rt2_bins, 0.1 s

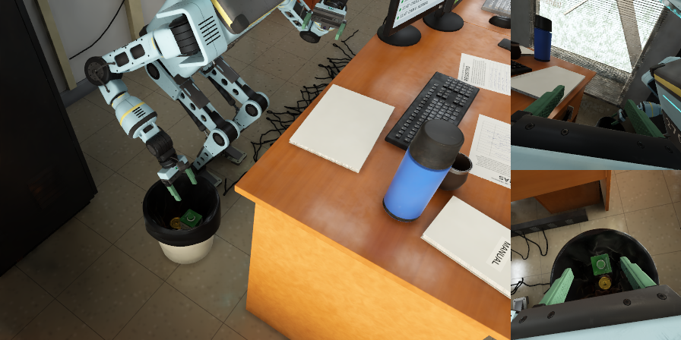R 207 -437 400, 47 1 -88, 4 -100 1, 86. L 406 93 884, 21 -98 -7, -98 -21 7, 110. Camera 883 -1100 1573, -33 57 -75, 83 55 5

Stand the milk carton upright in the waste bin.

1 128 128 128 128 128 128 56 128 128 128 128 128 128 0
